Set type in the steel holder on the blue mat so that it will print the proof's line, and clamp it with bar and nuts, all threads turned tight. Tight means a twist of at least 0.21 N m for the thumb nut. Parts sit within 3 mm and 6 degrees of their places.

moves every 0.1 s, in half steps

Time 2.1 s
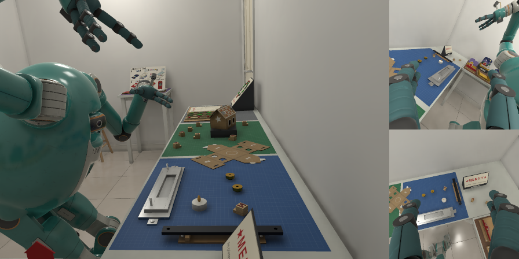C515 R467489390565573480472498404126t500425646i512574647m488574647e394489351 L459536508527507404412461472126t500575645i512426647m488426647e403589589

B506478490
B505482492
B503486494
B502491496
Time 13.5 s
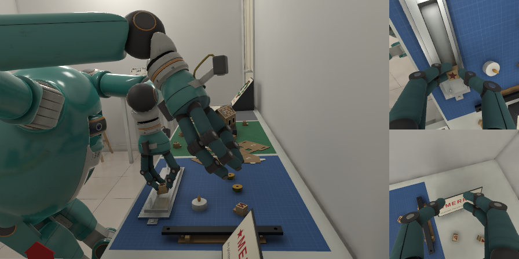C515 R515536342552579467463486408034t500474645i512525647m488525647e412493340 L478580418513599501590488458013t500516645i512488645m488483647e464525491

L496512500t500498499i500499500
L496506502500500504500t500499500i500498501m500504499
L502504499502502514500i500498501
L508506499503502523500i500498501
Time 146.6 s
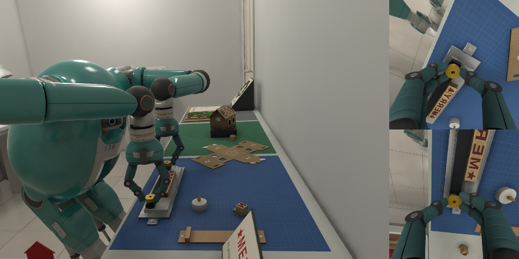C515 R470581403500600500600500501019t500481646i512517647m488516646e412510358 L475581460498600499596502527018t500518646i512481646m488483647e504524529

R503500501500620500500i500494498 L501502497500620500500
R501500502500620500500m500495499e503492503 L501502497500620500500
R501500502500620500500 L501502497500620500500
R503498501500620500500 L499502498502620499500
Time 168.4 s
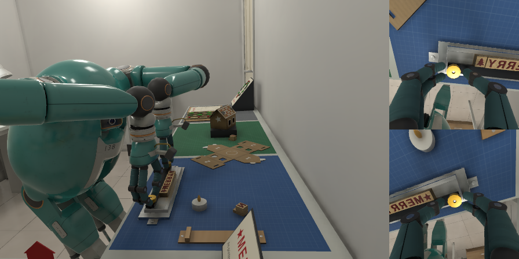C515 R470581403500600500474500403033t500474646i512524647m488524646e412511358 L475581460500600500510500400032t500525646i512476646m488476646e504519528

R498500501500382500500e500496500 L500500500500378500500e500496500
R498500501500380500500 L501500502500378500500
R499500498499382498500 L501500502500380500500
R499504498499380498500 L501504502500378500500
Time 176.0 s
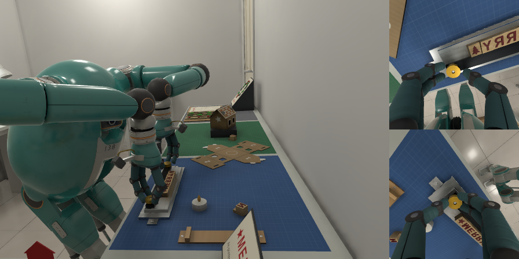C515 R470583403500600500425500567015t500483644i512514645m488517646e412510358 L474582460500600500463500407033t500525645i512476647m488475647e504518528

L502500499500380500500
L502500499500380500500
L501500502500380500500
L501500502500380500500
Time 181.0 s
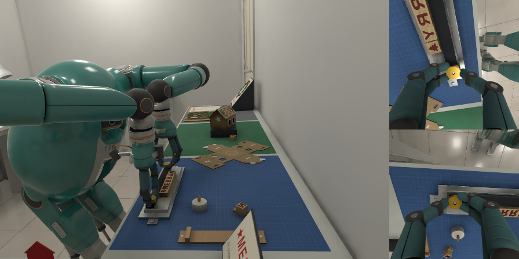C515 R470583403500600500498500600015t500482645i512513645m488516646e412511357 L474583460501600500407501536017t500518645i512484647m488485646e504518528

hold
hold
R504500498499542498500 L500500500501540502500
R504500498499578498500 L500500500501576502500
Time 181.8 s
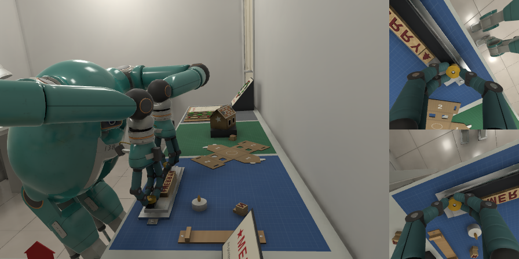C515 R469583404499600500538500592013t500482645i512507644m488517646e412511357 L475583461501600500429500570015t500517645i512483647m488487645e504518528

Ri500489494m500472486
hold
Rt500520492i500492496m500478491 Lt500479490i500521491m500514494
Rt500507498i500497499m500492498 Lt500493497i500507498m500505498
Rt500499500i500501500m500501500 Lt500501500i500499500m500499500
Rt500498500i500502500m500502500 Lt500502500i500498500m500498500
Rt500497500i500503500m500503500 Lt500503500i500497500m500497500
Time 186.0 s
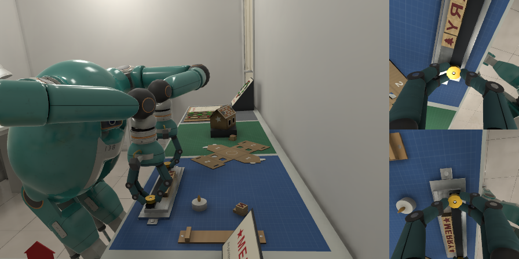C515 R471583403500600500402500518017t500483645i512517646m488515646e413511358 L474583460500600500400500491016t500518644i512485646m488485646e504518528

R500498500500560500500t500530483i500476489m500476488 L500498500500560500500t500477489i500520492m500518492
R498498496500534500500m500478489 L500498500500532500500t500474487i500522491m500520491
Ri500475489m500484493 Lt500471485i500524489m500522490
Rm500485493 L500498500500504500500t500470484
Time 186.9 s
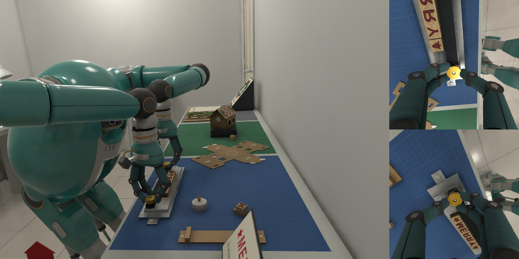C515 R471583404500600500417500556014t500483644i512518646m488510644e413511358 L474583460500600500405500532015t500518644i512485646m488486645e504518528

R495498493500564500500 L500498500500562500500
R494500496500536500500i500474488m500485494 L499498498500534500500
Rm500483493
R497500499m500481492
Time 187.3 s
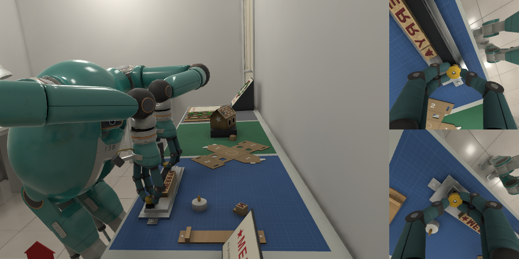C515 R471582403501600500437500578015t500483644i512517646m488513645e412511357 L475583460500600500418500558015t500518644i512485646m488487645e504518528

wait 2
Rt500516493i500487495m500490496
Rt500500501i500499500m500499500
R497500499498502501500t500499500i500501500m500501500
Rt500498500i500503500m500503500
Rt500497499i500504500m500504500
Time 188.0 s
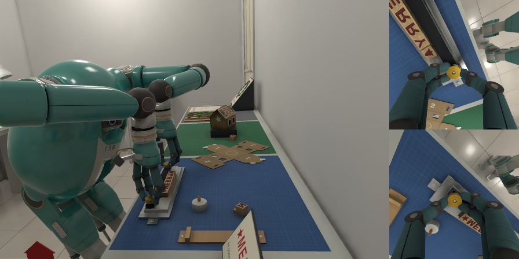C515 R471582403500600500438501578020t500480645i512520646m488515646e413511358 L475583460500600500418500558015t500518644i512485646m488487645e504518528

Rt500492500i500508500m500511501
Rt500488500i500511500m500516501
R500500500t500491500i500508500
Rt500495500i500504500m500507500
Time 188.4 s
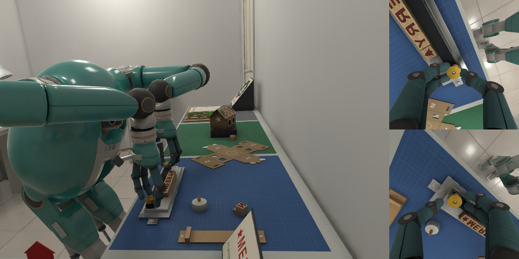C515 R471582403500600499438501578042t500470645i512529647m488529646e412511358 L475583460500600500418500558015t500518644i512485646m488487645e504518528

Rm500501500
R500492500 L499498498500526500500
R499476498500498500500 L500498500500564500500
R495456489496484495500 L500498500500572500500
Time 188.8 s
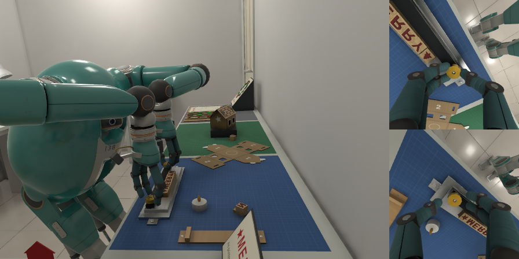C515 R471580403500600499438501578045t500469645i512530647m488530646e412510358 L475583460500600500431500573015t500518644i512484646m488487645e504518528

R490438476487464488500 L499500498500550500500i500526488m500520491
R484430461477446481500 L497498497500524500500
R481432447470432480500 L494498496500510500500i500528487m500515493
R478438442463428483500
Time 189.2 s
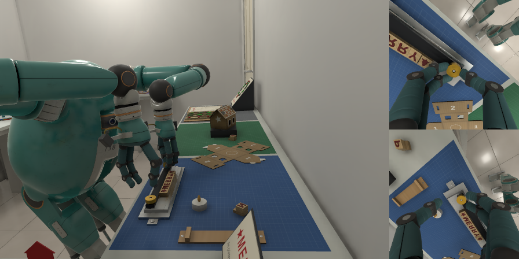C515 R468566395514598487415519549045t500469645i512530647m488530646e400502358 L475583461500600500450500586014t500518644i512483646m488490645e504519529

R477440440457426485500
R478444442458432487500
R480446441460440493500e407464527 Li500529486
R484456450468458496500
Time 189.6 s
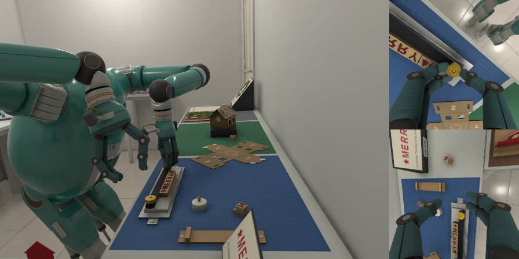C515 R465553382534589470406534495045t500468645i512530647m488530646e380492362 L475583461501600500450500587014t500518644i512483646m488490645e504518529

R490468465480474498500
R492482480489486500500
R496492491
hold
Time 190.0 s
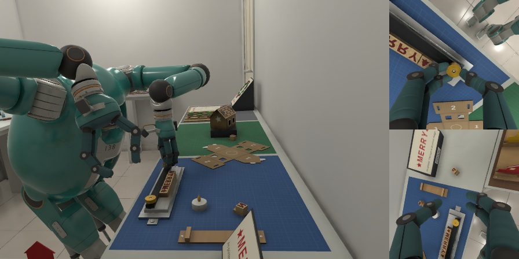C515 R463548377539586466408533479045t500468645i512530647m488530646e372490365 L475583461501600500450500587014t500518644i512483646m488490645e504518529

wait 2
Lt500484493i500516494m500507497
Lt500501500i500501500m500501500
Lt500501500i500499500m500499500
Lt500502500i500498500m500498500
Lt500502500i500497500m500496500
Lt500508500i500492500m500487500
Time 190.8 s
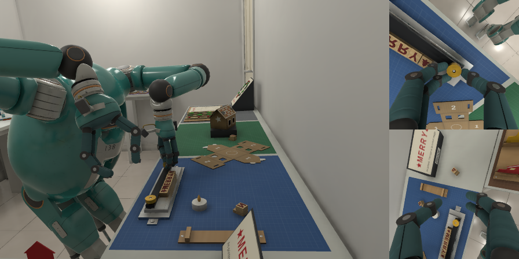C515 R463549377539586466408533479045t500468645i512530647m488530646e372490365 L475583461501600500450500587019t500521645i512481647m488488646e504518528

Lt500513500i500489500m500479500
Lt500509501m500479500
Lt500504501m500490501
Lm500499501
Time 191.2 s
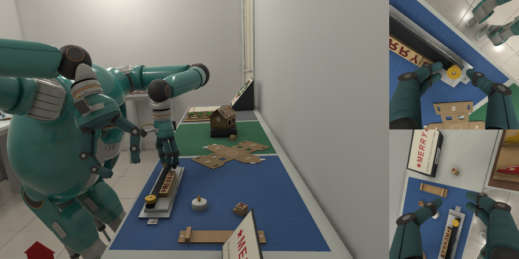C515 R463549376539586466408533479045t500468645i512530647m488530646e372490365 L474582460500600500450500587045t500532645i512471647m488468646e504518528

L499492503500498500500
L499478503
L498458512497486497500
L496440528489466494500
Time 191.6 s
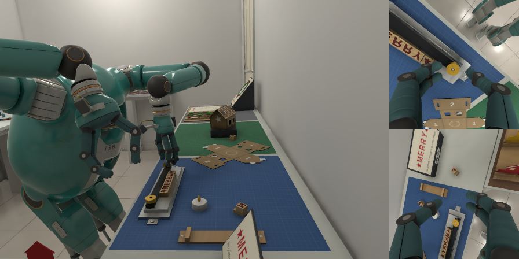C515 R463549377539586466408533479045t500468645i512530647m488530646e373490365 L474579461501600500449501586045t500532646i512469647m488469647e504516529

L495430545482446492500e509450559
L494430559477432492500
L493434566474424494500
L492438570471422497500
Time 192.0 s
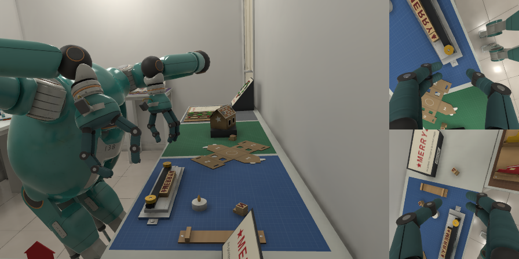C515 R463549377539586466408534479045t500468645i512530647m488530646e372490365 L473563472511598485415517550045t500532646i512469647m488469647e506505544

L494442570470428501500
L494446565473438503500
L495458550482456503500
L496476528490476502500
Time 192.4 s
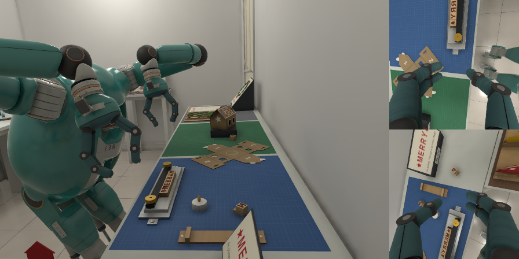C515 R463549377539586466408534479045t500468645i512530647m488530646e372490365 L472551485520594473402522504045t500532646i512469647m488469647e504499561

L496490512e503522503
L493494505501500497500e525606455
L498494505500498500500e525682418
L506494508497492503500e507658434
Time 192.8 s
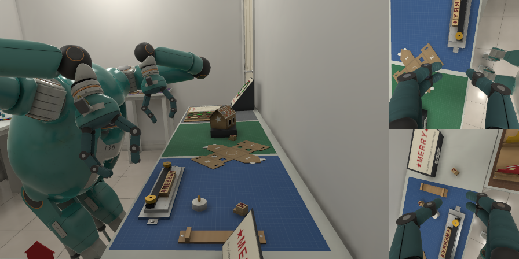C515 R463549377539586466408534479045t500468645i512530647m488530646e372490365 L471549487521594472403522501045t500532646i512469647m488469647e507518555

Le498576468
hold
hold
hold
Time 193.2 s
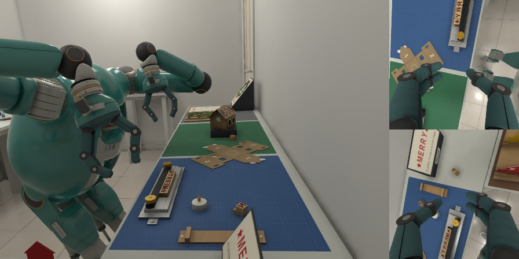C515 R463549377539586466408534479045t500468645i512530647m488530646e372490365 L471549488521594472402521497045t500532646i512469647m488469647e507528551

hold
hold
hold
hold
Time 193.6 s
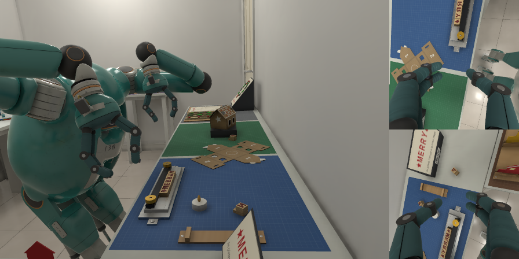C515 R463549377539586466408533479045t500468645i512530647m488530646e372490365 L471549488521594472402521497045t500532646i512469647m488469647e507528551

hold
hold
hold
hold
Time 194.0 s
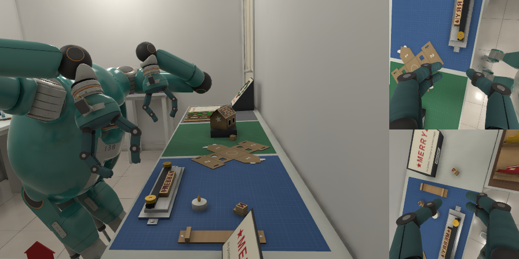C515 R463549377539586466408533479045t500468645i512530647m488530646e372490365 L471549488521594472402521497045t500532646i512469647m488469647e507528551

done
